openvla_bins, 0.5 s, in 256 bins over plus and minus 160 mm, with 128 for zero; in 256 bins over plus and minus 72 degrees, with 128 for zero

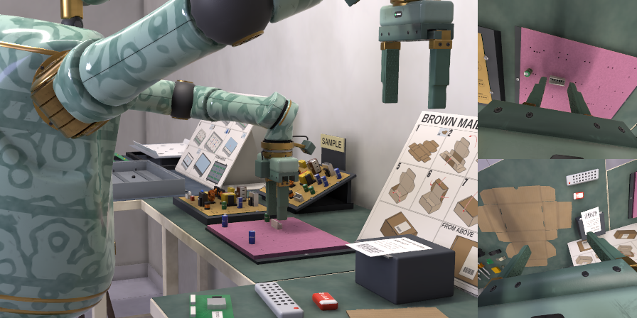R 229 -82 936, 0 99 14, -28 -14 95, 110. L 81 112 1506, 0 99 15, 37 14 -92, 42. Base. Camera 374, 0 -99 -14

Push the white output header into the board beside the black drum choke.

128 128 128 128 128 128 255 129 135 129 128 128 128 97 128 128 128
